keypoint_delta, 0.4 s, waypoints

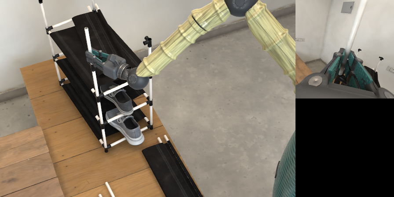R -253 1189 1300, -82 -1 57, 57 -1 82, 13. Camera 1872, -2 75 67, 100 2 0

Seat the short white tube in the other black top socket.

R496491494514499521502500499
